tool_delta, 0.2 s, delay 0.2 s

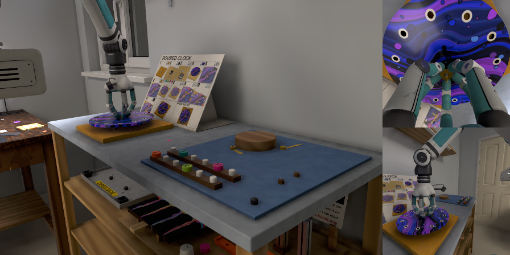R -272 232 1183, 0 100 0, -51 0 86, 21, tips 0 -18 147, 17 -5 146, 11 15 147, -10 15 147, -17 -6 146. Base. Camera 295, -1 24 97, 100 4 0

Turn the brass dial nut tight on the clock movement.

R500499500500500594485t500511494i487504493m491487492r508487492l513505493 B500500500
